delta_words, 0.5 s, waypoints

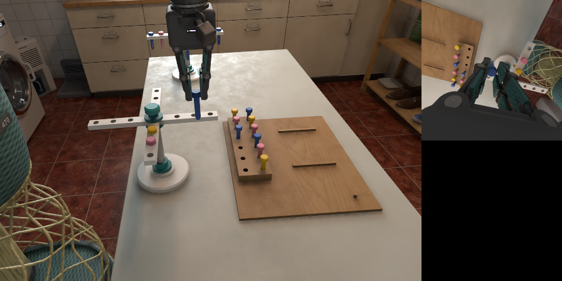R -36 276 525, 1 100 0, -100 1 -9, 17. Base. Camera 573, -2 62 79, 100 2 0

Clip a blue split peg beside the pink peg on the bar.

R left 92 down 20 near 69 ccw 1 close 17 B500500500
